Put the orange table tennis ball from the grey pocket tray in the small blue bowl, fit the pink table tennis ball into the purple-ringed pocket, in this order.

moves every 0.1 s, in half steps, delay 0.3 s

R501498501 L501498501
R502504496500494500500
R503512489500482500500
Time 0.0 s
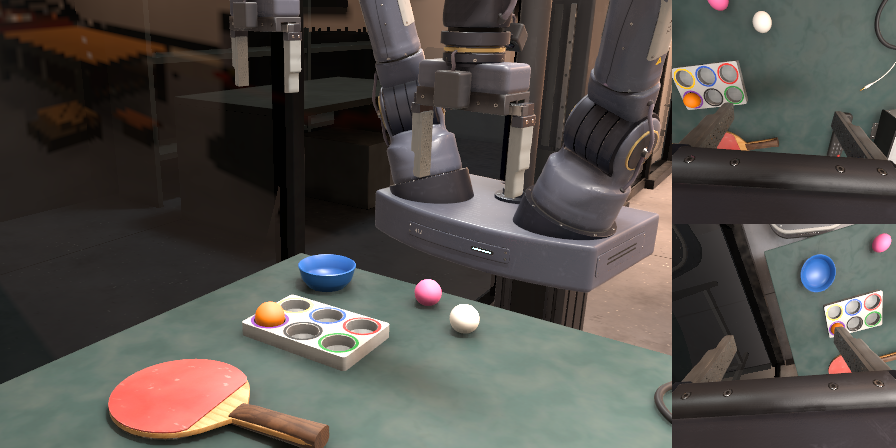C518 R475528503500600500568500427110e516463570 L536545424500600500568499427110e601469465

R503522477500474500500
R503532469500470500493
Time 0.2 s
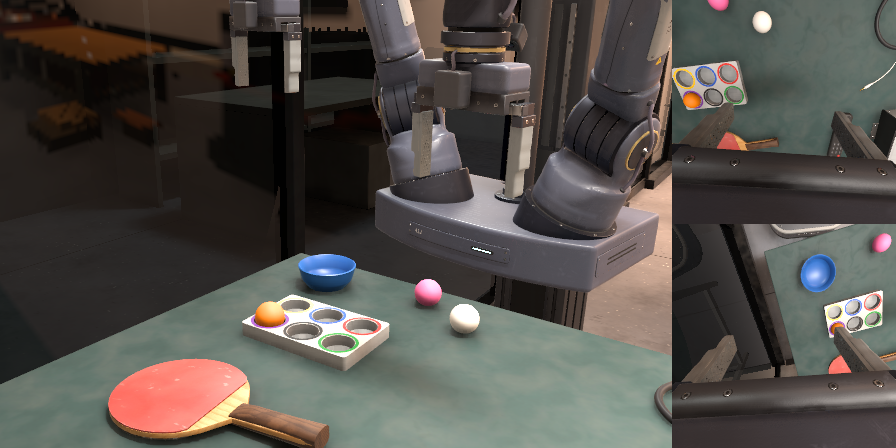C518 R475528503500600500569500427110e516463570 L536545424501600500568499427110e601469465

R505538462500470500500
R504542458499468501494
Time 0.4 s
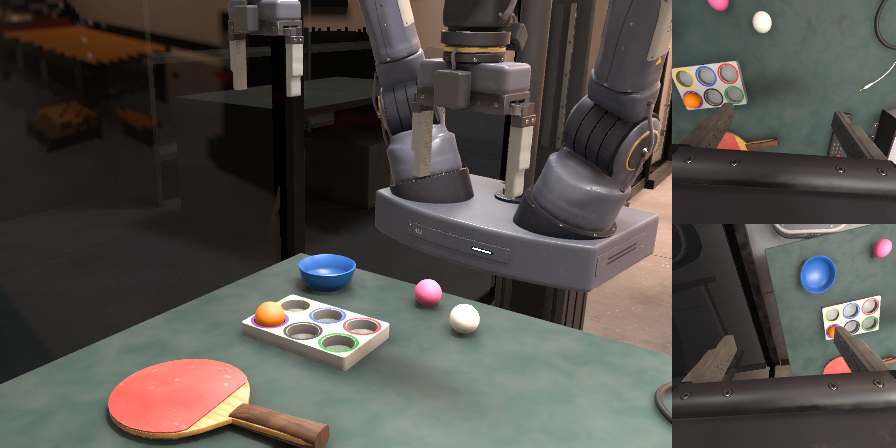C518 R475530500500600500576500435110e515464568 L536545424501600500568499427110e601469465

R504544455499466501500
R505544456500464500493
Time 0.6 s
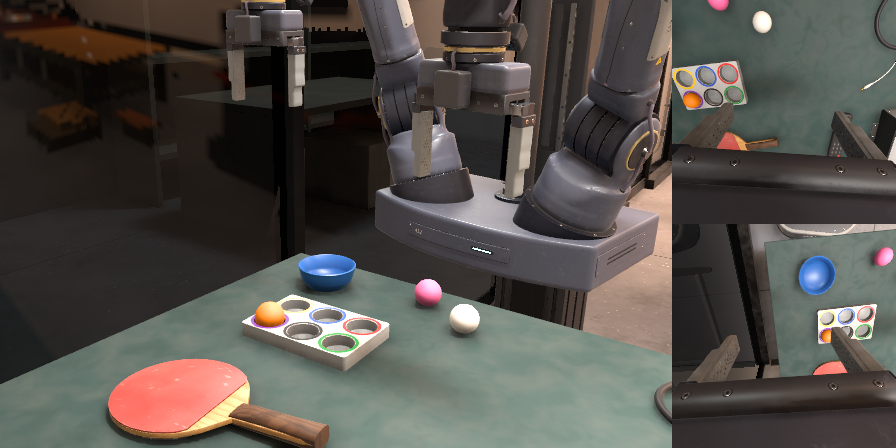C518 R476535496500600501583500444103e514465564 L536545424501600500568500427110e601469465

R505544456500464500500
R504546455500462500494
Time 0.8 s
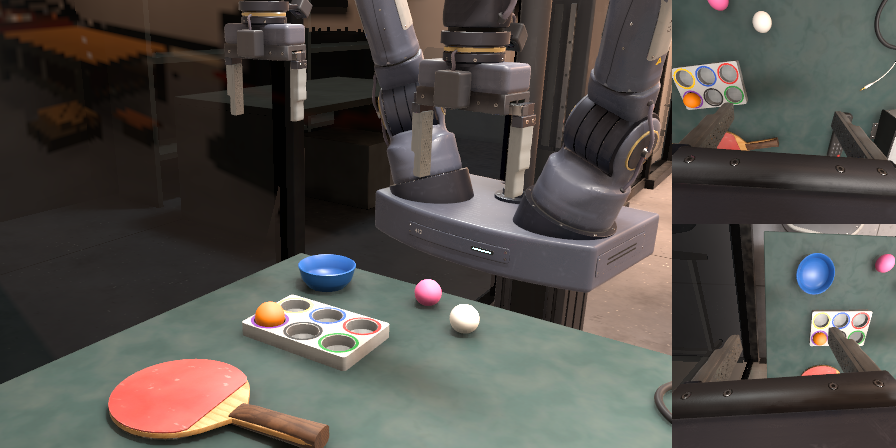C518 R476538493500600500588500452097e513465562 L536545424500600500568500427110e601469465

R505546453497462500500
R504546455497462500494
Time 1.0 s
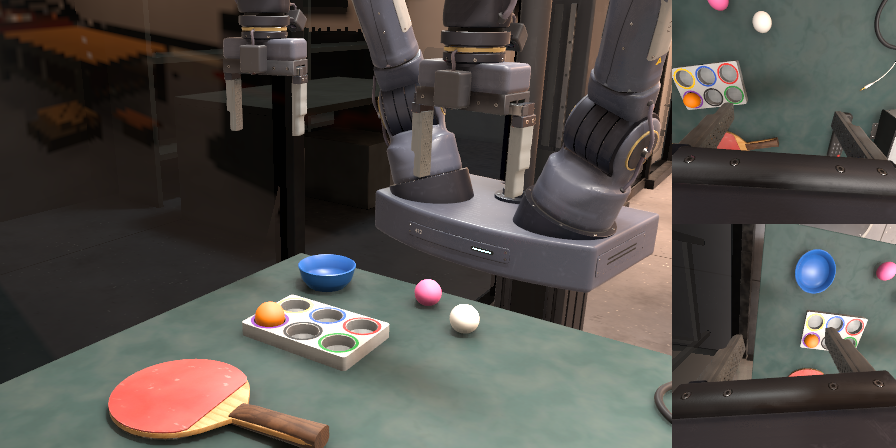C518 R476543488500600501593500464090e512467557 L536545424500600500568500427110e601469465

R505546456500462500500
R504546455500460500493
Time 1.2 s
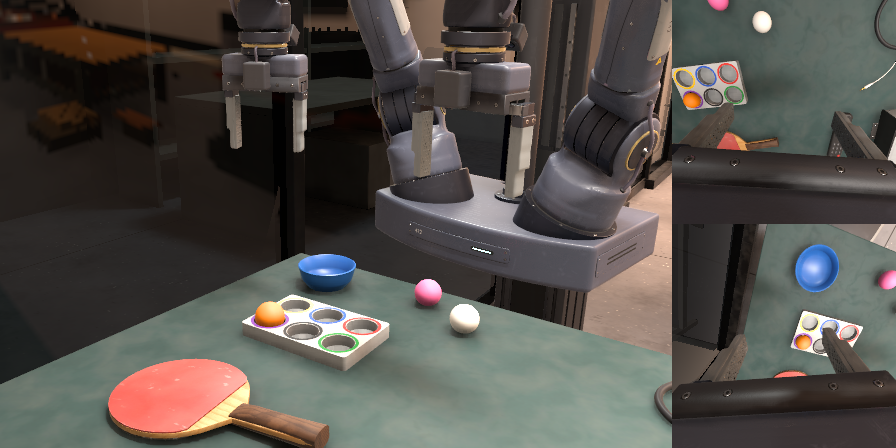C518 R477548483500600501598500478084e510469552 L536545424500600500568500427110e601469465

R504544458499462501500
R504546458499462501494
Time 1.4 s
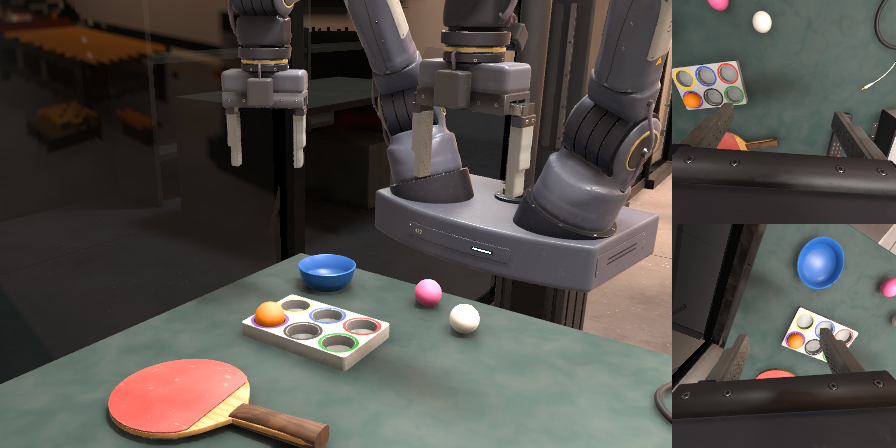C518 R477555476500600501600500496078e507473545 L536545424500600500568500427110e601469465

R505548456499460501500
R504550458499462499500
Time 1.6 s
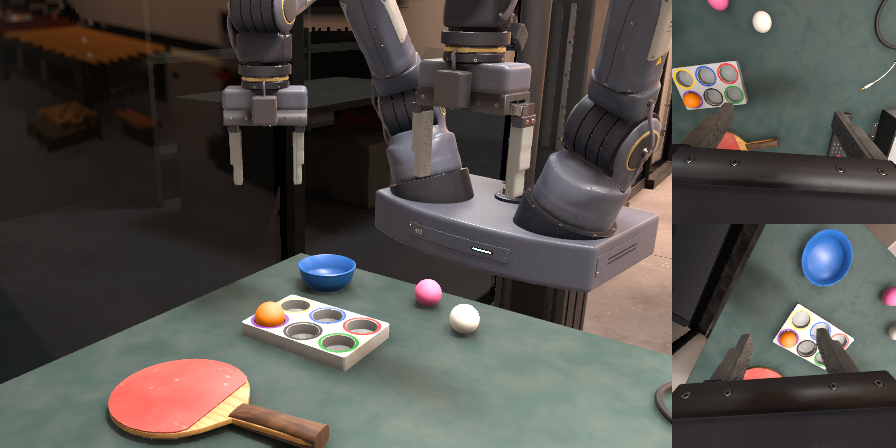C518 R478560472500600501600500510071e505476541 L536545424500600500568500427110e601469465

R502550459499464499500
R504552460499464501500
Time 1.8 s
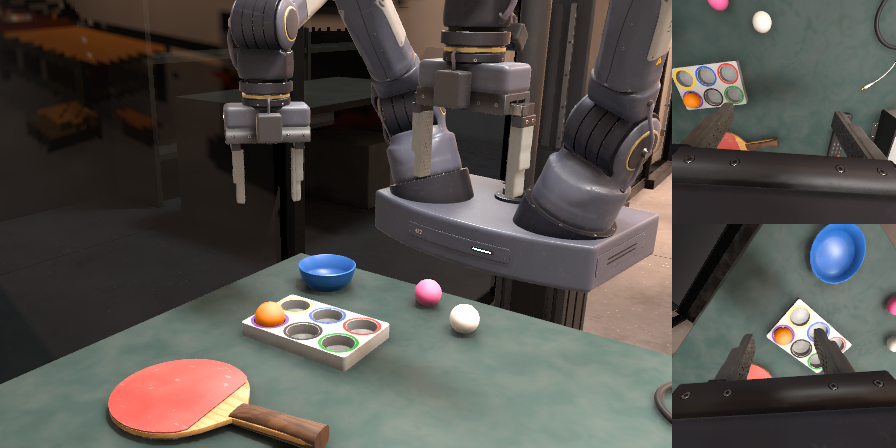C518 R478564468500600501598500521065e505478539 L536545424500600500568500427110e601469465

R505552465499466501500
R503550469500468500500
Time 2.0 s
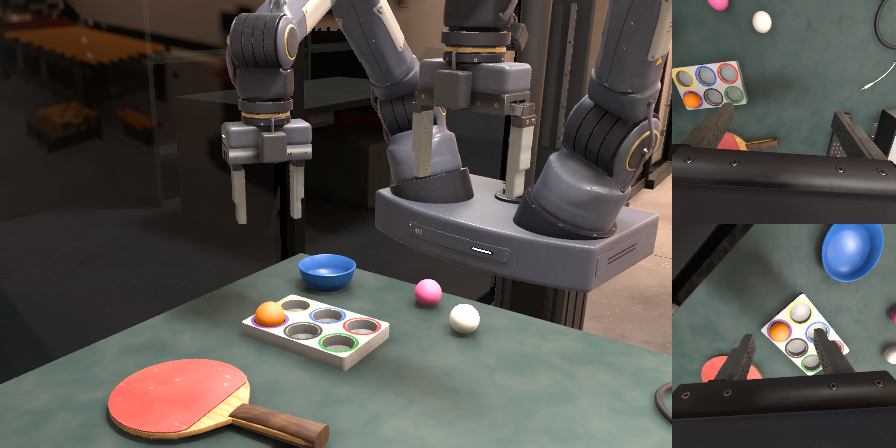C518 R478569463501600501594499534065e503482534 L536545424500600500568500427110e601469465

R502544473500470500500
R502538479499470501500
